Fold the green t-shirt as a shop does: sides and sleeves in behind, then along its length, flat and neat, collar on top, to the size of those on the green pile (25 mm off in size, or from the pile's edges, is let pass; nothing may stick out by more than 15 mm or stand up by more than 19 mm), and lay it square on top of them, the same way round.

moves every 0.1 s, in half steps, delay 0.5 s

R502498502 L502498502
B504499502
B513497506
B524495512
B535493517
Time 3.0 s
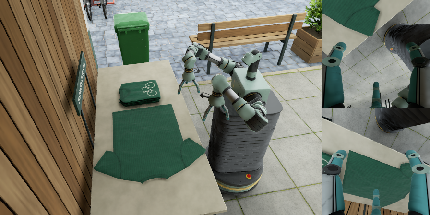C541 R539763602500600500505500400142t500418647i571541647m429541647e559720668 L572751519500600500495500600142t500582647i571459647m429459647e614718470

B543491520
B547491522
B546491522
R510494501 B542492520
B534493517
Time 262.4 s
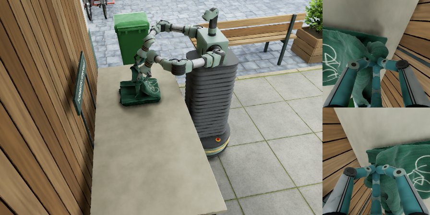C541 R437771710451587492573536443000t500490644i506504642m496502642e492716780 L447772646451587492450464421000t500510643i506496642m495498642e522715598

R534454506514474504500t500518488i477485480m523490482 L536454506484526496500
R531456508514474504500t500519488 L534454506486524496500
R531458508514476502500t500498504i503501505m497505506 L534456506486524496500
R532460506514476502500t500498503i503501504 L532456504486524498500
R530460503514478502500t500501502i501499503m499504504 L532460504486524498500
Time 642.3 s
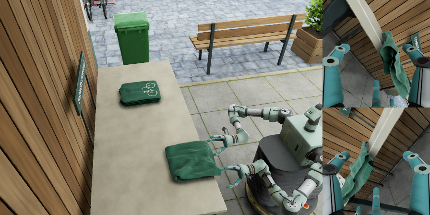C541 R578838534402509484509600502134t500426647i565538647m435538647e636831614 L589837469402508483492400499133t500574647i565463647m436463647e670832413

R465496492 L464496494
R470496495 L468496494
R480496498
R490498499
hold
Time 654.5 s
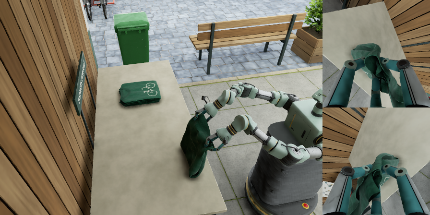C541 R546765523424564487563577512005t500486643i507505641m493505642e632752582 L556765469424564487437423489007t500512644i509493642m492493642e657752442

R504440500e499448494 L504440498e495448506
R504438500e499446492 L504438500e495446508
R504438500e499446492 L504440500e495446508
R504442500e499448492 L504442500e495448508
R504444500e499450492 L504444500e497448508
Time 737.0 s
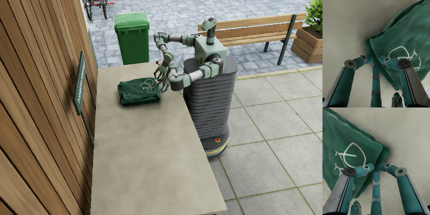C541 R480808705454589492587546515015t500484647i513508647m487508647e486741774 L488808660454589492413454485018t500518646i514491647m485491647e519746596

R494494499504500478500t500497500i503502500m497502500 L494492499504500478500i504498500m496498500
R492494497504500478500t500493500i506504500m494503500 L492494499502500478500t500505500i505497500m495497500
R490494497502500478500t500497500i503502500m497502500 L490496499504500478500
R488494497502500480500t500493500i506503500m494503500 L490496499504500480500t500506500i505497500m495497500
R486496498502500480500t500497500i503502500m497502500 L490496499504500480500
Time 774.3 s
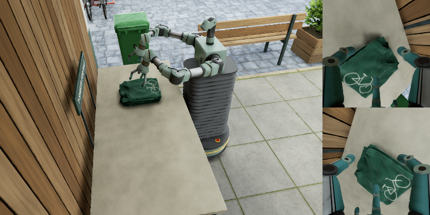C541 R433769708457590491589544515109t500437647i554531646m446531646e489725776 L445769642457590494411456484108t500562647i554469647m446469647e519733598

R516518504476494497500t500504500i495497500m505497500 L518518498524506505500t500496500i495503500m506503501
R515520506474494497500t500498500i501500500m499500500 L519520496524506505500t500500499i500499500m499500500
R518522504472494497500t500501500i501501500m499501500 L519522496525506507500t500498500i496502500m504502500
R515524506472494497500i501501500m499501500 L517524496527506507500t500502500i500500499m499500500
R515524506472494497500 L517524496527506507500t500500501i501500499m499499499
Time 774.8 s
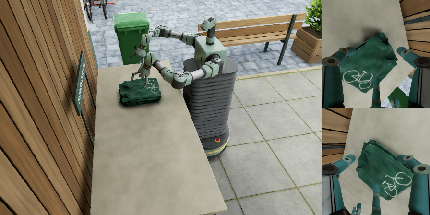C541 R436772708459589479589544512105t500439647i552530647m448530647e490731783 L447772642454589506412456482106t500561647i553470647m448470646e523739591

R513524506472494497500t500501500 L514524498530506505500t500499500i501499500m499499500
R514526504470492497500 L514526498530508505500
R511526505470492497500t500501500i499499500m501499500 L514526498529508507500i499501500m501501500
R511528505470492495500t500505500i495497500m506497500 L512528497529508507500i499501500
R510528503470494495500t500500501i500499500m501500500 L510528497529506507500
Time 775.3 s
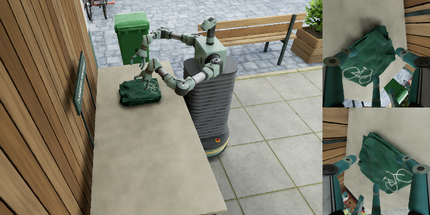C541 R438776709462585463589544508102t500441646i551529647m449529647e493739792 L450776641452585522413456478098t500559647i549472647m451472647e529748584

R510528503470494495500t500500501i501500500 L510528497528506505500
R508528501472494495500t500499500i502501500m498501500 L508528499526506503500
R506528503477494493500 L506528499524506503500
R506526503481494494500 L506528501522506500500
R504526502483494494500 L506528499520506500500
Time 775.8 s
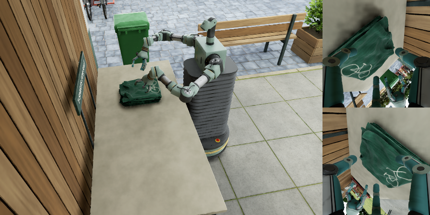C541 R441782709466576445590543504098t500443646i549528647m451528647e498749800 L452782642450577540413457474098t500557647i549472646m451471647e536759579

R504526500483494494500 L506526499520506500500
R504526500483494494500 L504524498518506500500
R504524500485496494500 L504522498518504500500
R504522502485496494500 L504522500516504500500
R504520502487496494500 L504522500514504500500
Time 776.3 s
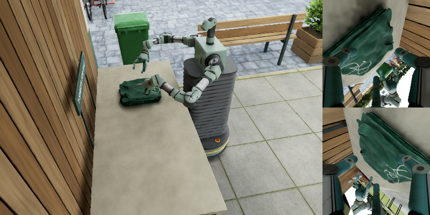C541 R442788709472567431592539501098t500443647i550528647m451529647e502758805 L453788642450567555413460470098t500557647i549472647m451472646e542768577

R504518500486496496500 L504520500514504500500
R504518500488496497500 L502518500512504499500
R502516500488496497500 L502516500512504499500
R502514500491496495500 L502514502510504499500
hold
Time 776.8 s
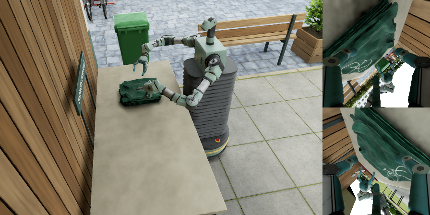C541 R442793709477560423594535500098t500443647i550528647m451529647e504765806 L454793642453560565412465468098t500557647i549472647m451472646e545775577

hold
hold
hold
hold
R504502498 L502502500
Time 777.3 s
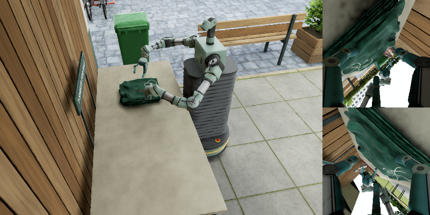C541 R443797709481554418595533500098t500443647i550528647m451529647e506770805 L454797642455554571411468468098t500557647i549472647m451472646e546780578

R502506498 L502506500
R504512496 L502512502
R502514496 L502514504
R503516494 L501516506
R503516494 L501516506
R505516492 L501516508
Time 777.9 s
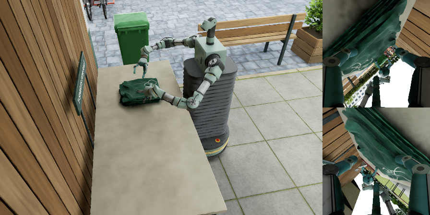C541 R443797709482553417595532500098t500443647i550528647m451529647e506771805 L454797642456553572411469468098t500557647i549472647m451472646e546780579

R505514492 L501514508
R505512492 L501512508
R503510492 L501510508
R503506492 L501506508
R503502492 L501502508
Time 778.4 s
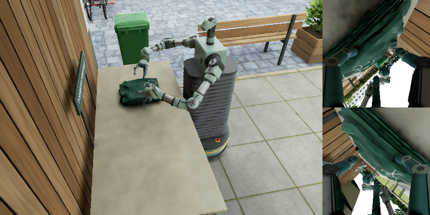C541 R443801708482553417595532500098t500443647i550528647m451529647e506772804 L454801643456553572411469468098t500557647i549472647m451472646e546782579

R505500492 L501498508
R505498492 L501498508
R505498491 L501498508
R503496490 L501498510
R503496488 L501498510
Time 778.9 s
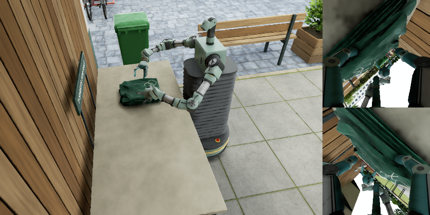C541 R443803707482553417595532500098t500443647i550528647m451529647e506774803 L454803645456553572411469468098t500557647i549472647m451472646e546784581

R503498488 L501496512
R505498489 L501496512
R505498489 L501498512
R505498489i499501500 L501498512i500499500
R503498488 L500498514
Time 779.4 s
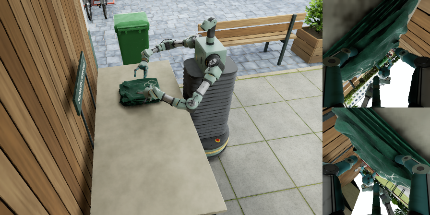C541 R443804705482553417595532500098t500443647i550528647m451529647e505774802 L453804646456553572411469468098t500557647i549472647m451472646e545784581

R504498486 L500498514
R504498486e491494491 L500498514
R506498487e493496491 L499498512
R505498489 L499498512
R505498489 L499498512
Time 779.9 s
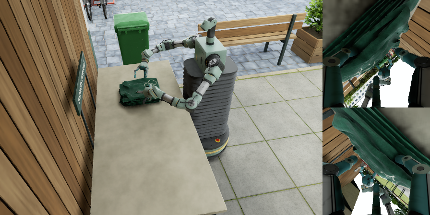C541 R444804703482553417595532500098t500443647i550529647m451529647e505775801 L453804648456553572411469468098t500557647i549472647m451472646e545784582

R503498488 L501498510
R503498490i500499500 L501498510
R503498490 L501498510
R505498492 L501498510
R505498492
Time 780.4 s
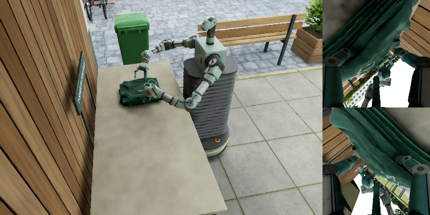C541 R444804700482553417595532500098t500443647i549529647m451529647e504774800 L452804651456553572411469468098t500557647i550471646m451472646e544785583

Ri500501500
hold
R502496498
hold
hold
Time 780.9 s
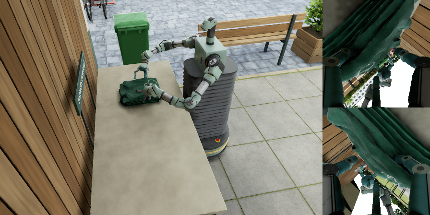C541 R444804699482553417595532500098t500443647i550528647m451529647e503774799 L452804653456553572411469468098t500557647i550471646m451472646e543785584

R502494500 L502494502
R502492500i499501500 L502492500
R502488502 L502488500i500500501
R502486502 L504486498
R502486502 L504486498
R502486502 L504486498i499500500
R501488506 L503488494
R501490510 L503488490
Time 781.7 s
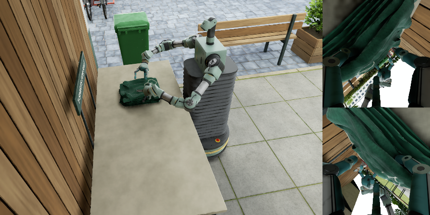C541 R444804698482553417595532500098t500443647i550528647m451529647e503774799 L452804653456553572411469468098t500557647i550471646m451472646e543785584

R500490514 L504490486
R500490516i500499500 L506490483
R500488518 L506488481
R500488520 L506486479
R499486524 L507486477
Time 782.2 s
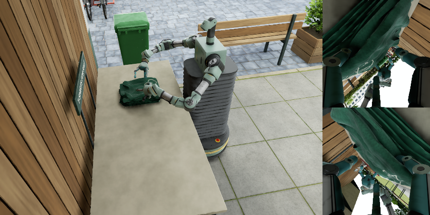C541 R444802699482553417595532500098t500443647i549529647m451529647e503773800 L452802653456553572411469468098t500557647i550471647m451472646e542784584

R497486526 L507486477
R497484526 L507484475
R497484524 L507484475
R499484524 L507484475
R497484524 L507484477
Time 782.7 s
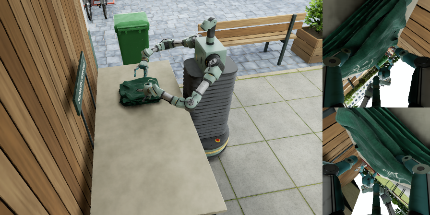C541 R444800702482553417595532500098t500443647i550529647m451529647e504772801 L453800649456553572411469468098t500557647i550471647m451472646e544783582

R498484522 L506484479
R498484520 L504486480
R500486516 L504486482
R500488514 L504488486
hold
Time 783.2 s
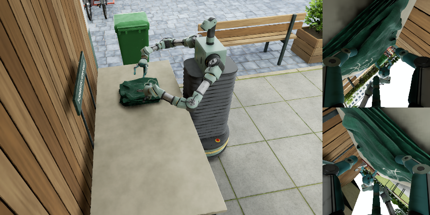C541 R443798707482553417595532500098t500443647i550529647m451529647e505771804 L454798645456553572411469468098t500557647i550471647m451472646e545781580

hold
L502496498
hold
hold
R502490502504502502500 L504492498496498502500
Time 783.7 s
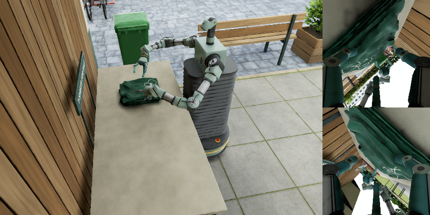C541 R442795710482553417595532500098t500443647i550528646m451529647e506770806 L454795641456553572411469468098t500557647i550471647m451472646e546779578

R502484502508504505500 L504486498492496501500m499499500
R502478502511504507500 L502478498488496503500
R502476502515506508500t500499500m499500500 L502474498484494502500
R500474502517506508500 L500472498482494502500
R498470502519506508500t500498500i501501500 L500472496478494502500t500501500i501500500
R498468502521508508500t500499500m499501500 L498468498478492502500
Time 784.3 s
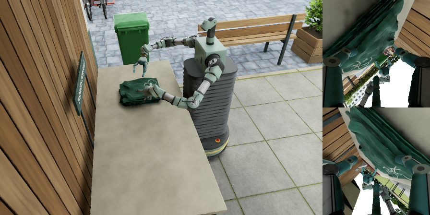C541 R442795711482553417595532500098t500443647i550528646m451529647e506769806 L454795640455554572411468468098t500557647i550471647m451472646e546779578

R496466500521508510500t500499500e483456492 L496466498476492501500m499499500
R496466500523508511500m499501500 L496464500473492503500t500501500
R494464499523510513500t500499500i501501500m498501500 L494462499473492503500t500501500i501499500
R494464497525510513500t500499500 L494462499472490503500t500501500m499500500
R494464497527510511500t500498500i502501500 L492464499472490503500t500502500i502499500m499499500
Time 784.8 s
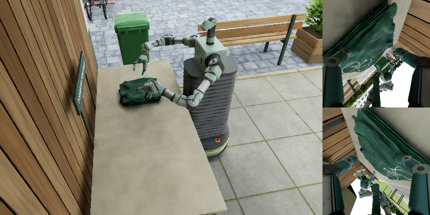C541 R442791712476560424593536500099t500442647i550529647m450528647e505764807 L454791639452560564412464469099t500557647i550471647m450471647e545774576

R494464495529508509500t500499500 L492464501470490501500t500501500
R492464495531508508500t500499500 L490464501468490498500t500501500m498499500
R491464493534508506500t500499500 L487464505466492494500
R489464493534508504500m499501500 L485464504467492492500t500501500i501499500
R487464490534510504500t500499500 L485466506467492490500
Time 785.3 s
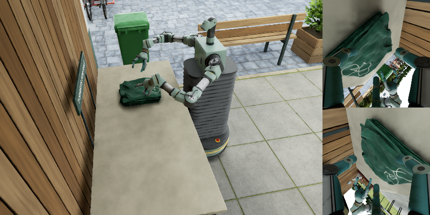C541 R440785712467569435590543500102t500441647i551530647m449530647e502755806 L453785639448569550414457471101t500559647i551471647m449470647e541766576

R485466490534510502500t500499500i501501500m498501500 L483468508467492490500t500502500
R485468488534508502500 L483468510469492490500t500501500i501499499
R485470488532508502500t500499500i502501500 L481470510469492490500t500501500m499499500
R485472486530506501500 L481472510471492491500
R485474486528506501500i501500500 L483474510473494491500i501500500
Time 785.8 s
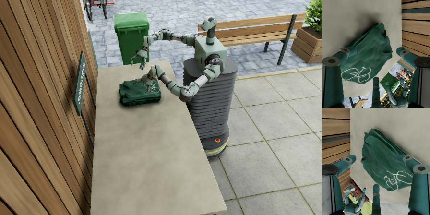C541 R438779712461579453588547505104t500440647i552530647m448530647e497746799 L450779638447579531415453475104t500560647i552470647m448469647e534755580

R485476486526506501500 L483478510477494491500m499500500
R487478487526506501500t500499500 L485480510479494494500t500501500i501500500m499500500
R489482489522506500500 L485482510481494494500
R491484489520504502500m499500500 L487484509483496494500
R495488493
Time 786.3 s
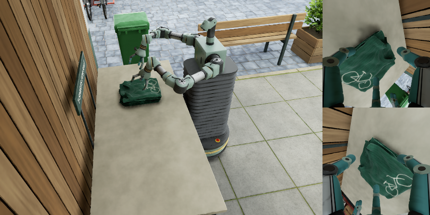C541 R434774710458587473588546510108t500438647i554531647m447531647e491735787 L446774639452587510413454481107t500562647i553469646m447469647e525743589

L498492504
L502494502496500500500
hold
hold
hold
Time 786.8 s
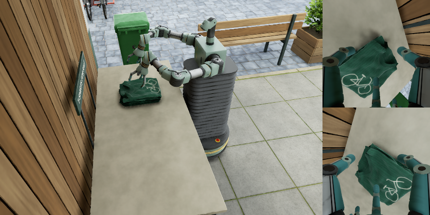C541 R431770708457590490589544514108t500438647i554531647m447531647e488728777 L442770641456590496412456484108t500562647i554469646m446469647e519736598

R493500493t500501500i499500500m501500500 L492502503500500502500t500499500i499501500m501500500
R486506484500500502500t500506500i493496500m506497500 L481506510500500504500t500497500i497501500m503502500
R476512477500500504500t500503500i498499500m502499500 L470514515t500493500i492504501m507504501
R471516473499500506500t500506500i493496500m507496500 L464518518499500506500t500497500i497502500m502501500
R465520470499500508500t500515499i482489499m518489499 L459522522499500508500t500497500i498501500m502501500
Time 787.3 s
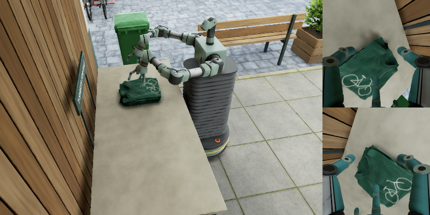C541 R431770708456590492588544515109t500437647i554531647m446531647e488726775 L442770641457590492411456485109t500563647i554469646m446469647e518734600

R463524468499500508500t500502500i497498500m504498500 L457526521499500508500i496503500m504502500
R463528468499500508500t500499500 L455528523499500510500t500489500i483510499m517510499
R465532468499500510500t500498500i498499500m502499500 L457534521499500510500t500497500i496502500m504502500
R465536468497500510500t500506500i490494499m510494499 L459538522499500510500t500498500i499500500m501501500
R467540470497500510500t500504500i497499500m502499500 L464542518499500510500t500501500i502499500m499499500
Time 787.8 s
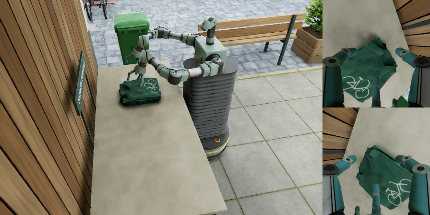C541 R427771705455589492588545515100t500442647i550529647m450529647e487728771 L438772643456589492412455485098t500557647i549472647m450471647e516736603

R471544475497500510500t500502500i499500500m501499500 L472544517497500510500t500498500
R476546477499500510500t500504500 L480546514497500512500t500496500i496502500m504503500
R480546482499500512500t500503500i496498500m504498500 L489548511499500512500t500496500
R486548484499500510500t500508499i488493498m512493498 L495548508499500510500t500495500i496502500m504503500
R489548487499500510500t500505500i498498500m502499500 L500550504499500510500t500495500i496502500m504502500
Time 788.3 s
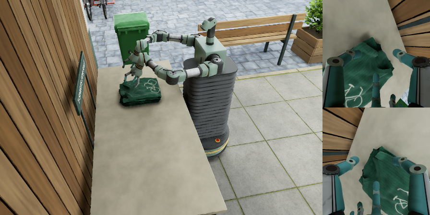C541 R419778698451587492585550515079t500448647i540523647m460523647e485734764 L428778647451587492415450485083t500552647i542476647m458476647e512742610

R491550489499500510500t500509499i492495498m508495498 L500550504499500508500t500495500i496503500m505502500
R495548493497500510500t500502501i502501501m498501501 L502550504499500508500t500495500i496502500m504502500
R496546496497500508500t500503500i495497500m505497500 L502546502499500508500t500495500i496502500m504502500
R498540498497500506500t500507499i491495498m510495498 L504542502t500494500i497502500
R500536498499500506500t500502500i501501500m499501500 L504536502499500506500t500493499i492505498m509505498
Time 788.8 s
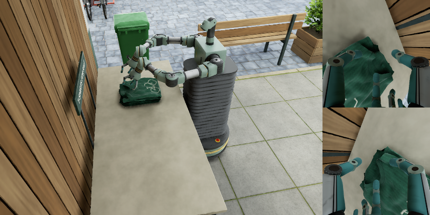C541 R414787694445583491582556514068t500455647i535520646m465520646e484741759 L424788650445583490418444486076t500548647i539477647m461478647e511749613

R502530498 L504530500t500498500i499501500m501501500
R502528500 L504526500
R502528500i503502501 L502528498t500501500
R504530500 L502532500m498499500
R504534500 L502534500
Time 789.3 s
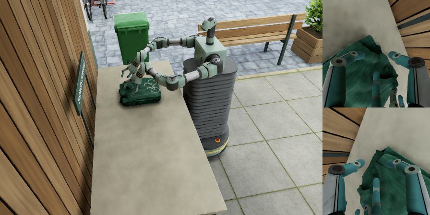C541 R412797692441580490579560514052t500463646i528516646m472516646e484748759 L423797651441580490421440487062t500540647i534480647m467481647e512756612

R502532500 L504534500
R502530500 L504532500
R502524500 L504526500
R502516500 L500516500
L498508500
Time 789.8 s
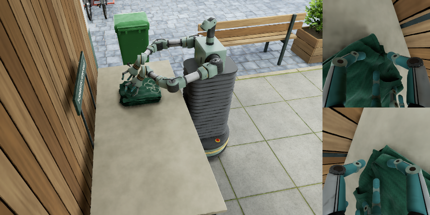C541 R412803692439579490578562514058t500463647i532519646m468519646e484752759 L423804651439579490422439487058t500538647i532482647m468482647e513760612

R498502500 L496502500
R496500500 L494500499i500499500
R494498499m499500501 L494500499i500498500
R494498499 L492498499
R494498499 L492498499i501498500
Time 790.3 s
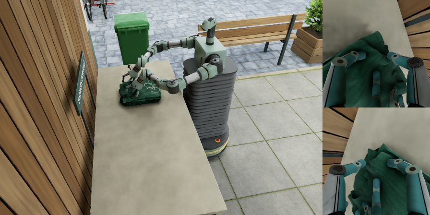C541 R411809692439579490578562514058t500463647i532519647m468519646e484756758 L423810651439579490422439487058t500537647i532482647m468481647e514764612

R494498499i501500500 L490498497
R494498499 L490498499m500499500
R494498499m500501500 L488498499
R492498499 L488498499
R492498501 L488498499m499500500
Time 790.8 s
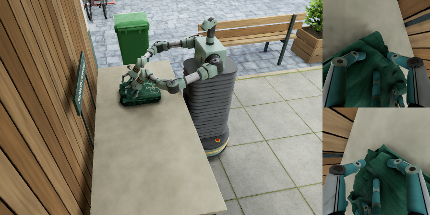C541 R410810692439579490578562513059t500463647i532519647m467518647e484756758 L422811651440579490422439487058t500537647i532481646m468482647e513764613

R492496501i500501500 L488498499
R492496501 L488496499i500500501
R492496499 L488496499
R492496499 L488496497i500501500
R492498499 L488498499i500501500
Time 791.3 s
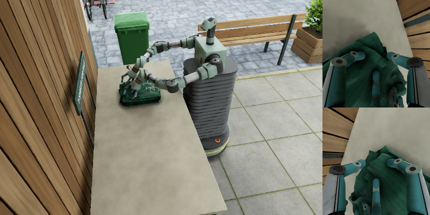C541 R409810692439579490578562514059t500463647i533519646m467519647e484756756 L419811650440579490422439487059t500537647i533480646m468481647e512763615

R492498499 L488498499
R492498499i500499501m500499500 L488498499
R492498501 L488498499
R492496499i500499500 L488498497
R494496501 L490496499m500501500
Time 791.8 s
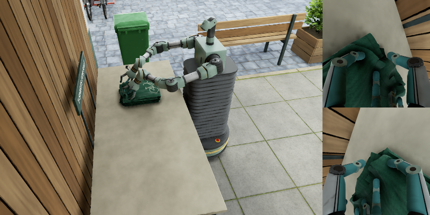C541 R406810692439579490578562514060t500463647i533520646m467519647e484756755 L416811650440579490422439487060t500537647i533480647m467481647e512763618

R494496499 L492496499
R494496499i500499500 L492496499
R494498499 L492498499
R496498500 L494498499
R498498500 L494498499
